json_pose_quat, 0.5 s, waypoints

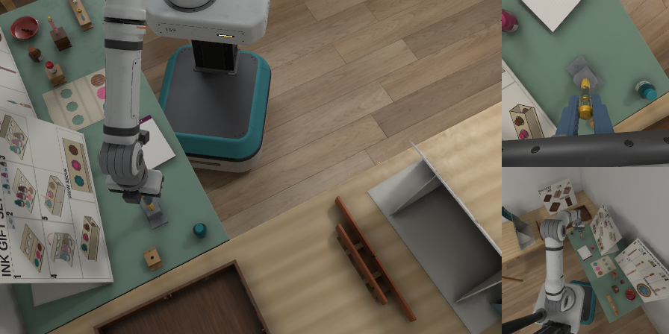R 679 1 129, 0 0 -100, -1 100 0, 16. Base. Camera 1018 297 1206, -38 -5 -92, -13 99 0
{"arm": {"position": [0.679, 0.001, 0.129], "rotation": [0.001, -0.006, 1.000, -0.001], "gripper": 0.016}, "base": [0.000, 0.000, 0.000]}

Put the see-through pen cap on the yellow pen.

{"arm": {"position": [0.679, 0.001, 0.127], "rotation": [0.001, 0.533, 0.846, -0.001], "gripper": 0.000}}
